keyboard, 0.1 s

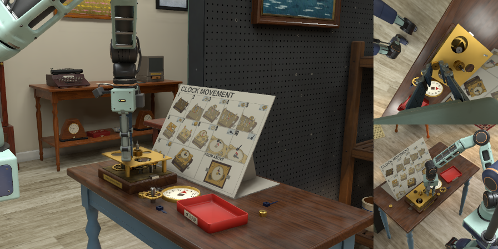R -166 290 1079, 1 100 1, 3 -1 100, 23. Base. Camera 395, 0 19 98, 100 -1 0

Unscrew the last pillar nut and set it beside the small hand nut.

> f1 q11 x5
